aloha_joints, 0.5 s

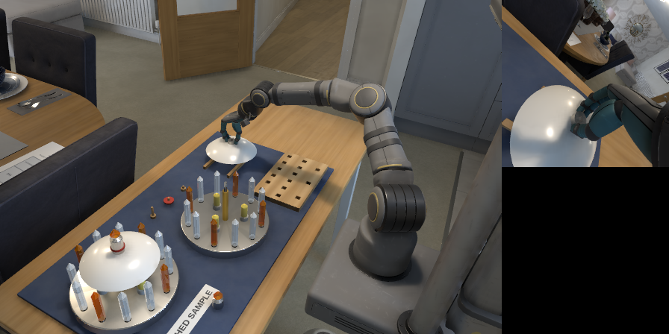R joints -119 -55 -122 76 -52 37 8, 606 -210 914, 0 0 -100, 99 -11 0, 18, tips 13 19 104, 20 50 105, 6 51 105. Torso joints 509. Base. Camera 49 745 1607, 36 -72 -59, -88 -47 4
[-2.081, -0.956, -2.121, 1.332, -0.901, 0.643, 0.145, 0.23, 0.013, 0.019, 0.104, 0.020, 0.050, 0.105, 0.006, 0.051, 0.105, 0.509, 0.000, 0.000, 0.000]

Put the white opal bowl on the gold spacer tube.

[-1.968, -0.648, -1.951, 1.479, -0.726, 0.780, 0.207, 0.04, 0.014, 0.033, 0.101, 0.018, 0.044, 0.103, 0.005, 0.044, 0.102, 0.509, 0.000, 0.000, 0.000]
